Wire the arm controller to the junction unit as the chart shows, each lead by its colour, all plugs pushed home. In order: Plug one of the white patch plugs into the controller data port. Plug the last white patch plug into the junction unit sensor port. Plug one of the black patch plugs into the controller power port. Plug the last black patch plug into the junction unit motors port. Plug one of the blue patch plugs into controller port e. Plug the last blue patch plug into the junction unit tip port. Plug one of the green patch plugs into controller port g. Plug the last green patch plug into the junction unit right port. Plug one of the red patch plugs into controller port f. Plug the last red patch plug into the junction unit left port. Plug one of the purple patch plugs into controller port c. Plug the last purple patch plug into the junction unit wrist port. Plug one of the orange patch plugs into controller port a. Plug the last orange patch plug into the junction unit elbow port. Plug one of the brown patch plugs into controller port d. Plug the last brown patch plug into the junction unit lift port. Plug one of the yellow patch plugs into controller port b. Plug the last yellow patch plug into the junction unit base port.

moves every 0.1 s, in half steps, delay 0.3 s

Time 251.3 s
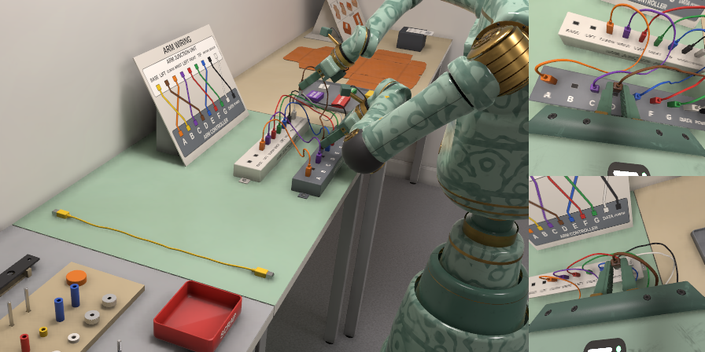C527 R536644680434571526537500593015e618569709 L549663627434571525536500593015e560630545

L503510500
L501510498
L500510500
L500510500
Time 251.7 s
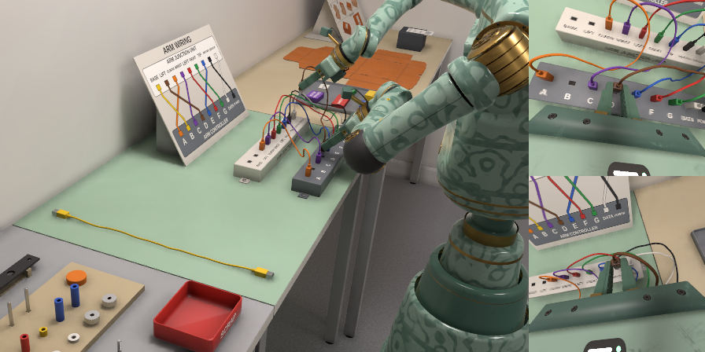C527 R536644680434571526537500593015e618569709 L550665627434571525536500593015e561630545

L500512500
L500514500
R500500500 L500514500
L498516499
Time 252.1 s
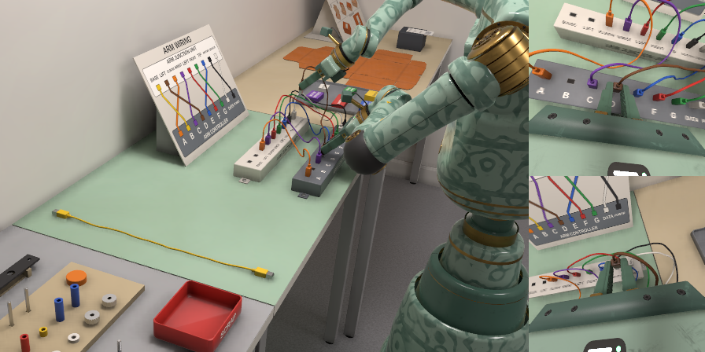C527 R536644680434571526537500593015e618569709 L550667627434571525536500593015e561631545

L498518499
L500518500e495496504
L500500500500500500500e500500500
hold
